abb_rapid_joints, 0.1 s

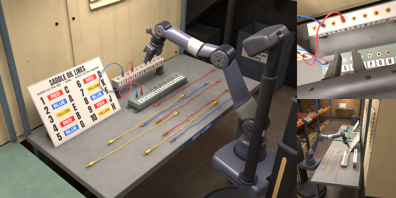R joints -19 38 36 -1 79 3, 660 204 1086, 42 13 -90, 28 -96 -1, 24. Torso joints 368. Base. Camera -729 1206 1937, 68 -49 -54, -59 -81 0
MoveAbsJ [-18.9,38.5,36.2,-0.7,79.4,2.9], vmax, fine, tool0;
g_MoveTo 24.5;
Set_torso [368.3];
Set_base [0.0,0.0,0.0];

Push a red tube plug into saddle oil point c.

MoveAbsJ [-22.7,39.7,33.1,-4.8,93.3,20.4], vmax, fine, tool0;
Set_base [-0.1,-0.1,0.0];
